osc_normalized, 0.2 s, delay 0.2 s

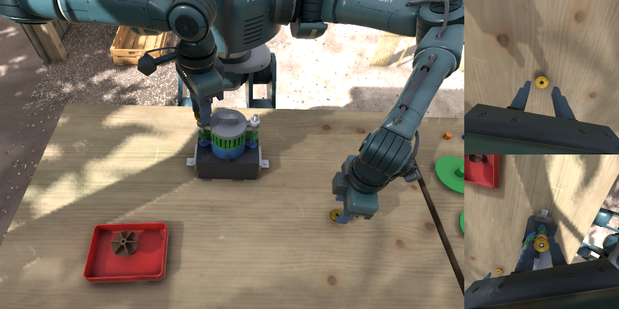R 392 -49 186, 1 0 -100, -88 -48 -1, 28. L 536 254 51, -1 0 -100, 99 -15 -1, 42. Base. Camera 822 7 640, -58 1 -81, -1 100 2

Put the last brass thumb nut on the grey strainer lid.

[0.000, 0.000, 0.000, 0.004, 0.001, -0.662, 0.68, 0.000, 0.000, -0.072, 0.000, -0.012, -0.001, 0.66, 0.000, 0.000, 0.000]
